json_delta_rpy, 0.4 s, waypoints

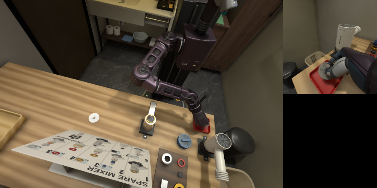R 460 89 62, -16 59 -79, 97 26 0, 3, tips 13 27 104, 13 49 106, 6 37 56, -8 35 50, -18 34 45. Base. Camera 763 -305 693, -57 3 -82, -8 99 10

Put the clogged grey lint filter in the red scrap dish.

{"arm": {"position": {"x": 0.0, "y": 0.0, "z": -6.0}, "grip": 0.00, "thumb": {"thumb_x": 1.0, "thumb_y": 7.2, "thumb_z": -1.9}, "index": {"index_x": 1.0, "index_y": -6.8, "index_z": -2.0}, "middle": {"middle_x": -0.1, "middle_y": -0.1, "middle_z": -0.2}, "ring": {"ring_x": -0.1, "ring_y": 0.1, "ring_z": -0.1}, "little": {"little_x": 0.2, "little_y": 0.0, "little_z": -0.1}}, "base": {"forward": -0.2, "left": 0.2, "turn_left": 0.0}}
